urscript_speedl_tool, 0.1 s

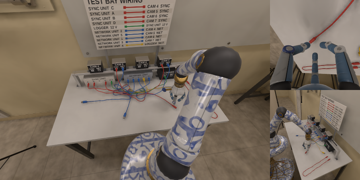R 289 652 453, 11 99 -9, 49 3 87, 32, tips 0 -24 146, 21 12 147, -21 12 147. Base. Head -8 50. Camera 1524, 0 77 64, 100 0 0

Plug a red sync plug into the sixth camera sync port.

speedl(in_tool([0.001, -0.002, 0.007, 0.03, 0.00, -0.01]), a=5)
rq_move(197)
set_thumb([0.000, 0.000, 0.000])
set_index([0.000, 0.000, 0.000])
set_middle([0.000, 0.000, 0.000])
set_base([0.000, 0.000, 0.00])
set_head([0.00, 0.00])
